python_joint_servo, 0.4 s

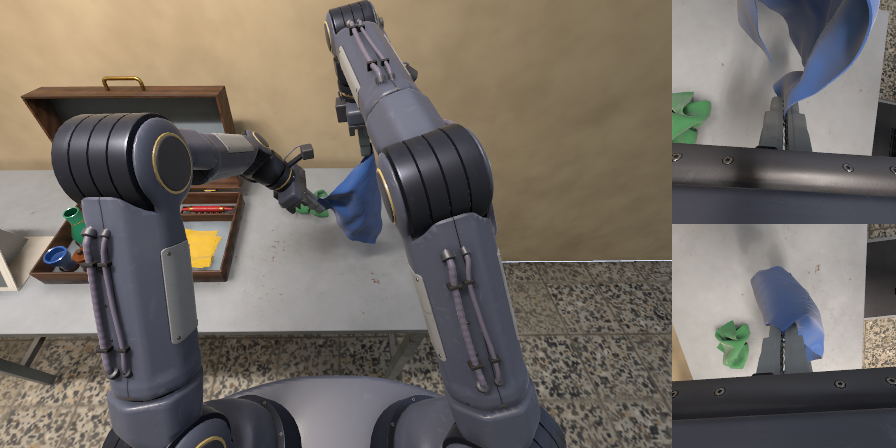R joints -42 55 -44 44 5 97 103, 569 -62 399, -1 -17 -99, -100 3 0, 2. L joints -21 44 -23 86 41 53 -104, 549 42 236, 8 -59 -80, -99 -13 0, 2. Torso joints 594. Base. Head 0 52. Camera 50 1 801, 62 0 -79, 0 -100 0
right.servo_j([-0.741, 0.954, -0.765, 0.765, 0.095, 1.700, 1.805])
right.gripper.move(0.002)
left.servo_j([-0.373, 0.771, -0.407, 1.502, 0.714, 0.932, -1.817])
left.gripper.move(0.002)
torso.move(0.594)
base.move(0.000, 0.000, 0.000)
head.move(0.000, 0.901)

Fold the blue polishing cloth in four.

right.servo_j([-0.700, 0.973, -0.782, 0.783, 0.165, 1.659, 1.997])
right.gripper.move(0.000)
left.servo_j([-0.417, 0.789, -0.498, 1.376, 0.558, 1.054, -1.710])
left.gripper.move(0.000)
